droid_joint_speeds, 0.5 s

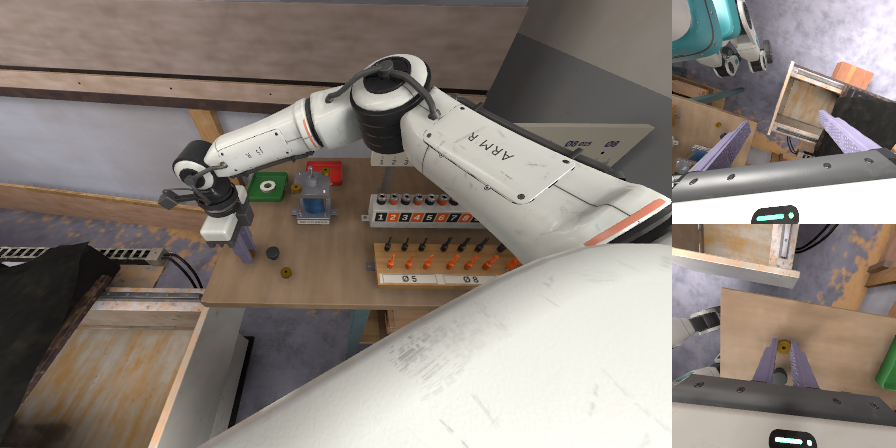R joints 96 -1 -115 66 -73 70 -1, 506 25 16, 0 0 -100, 90 -44 0, 23. L joints -8 125 41 112 -46 101 -138, 318 305 345, 0 0 -100, 0 100 0, 128. Torso joints 345. Base. Head -26 50. Camera 139 -34 489, 57 -29 -77, -45 -90 0

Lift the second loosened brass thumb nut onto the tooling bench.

[0.00, 0.00, 0.00, 0.01, -0.01, 0.00, 0.01, 0.70, 0.00, 0.00, 0.00, 0.00, 0.00, 0.00, 0.00, 0.00, 0.000, 0.000, 0.000, 0.000, 0.00, 0.00]
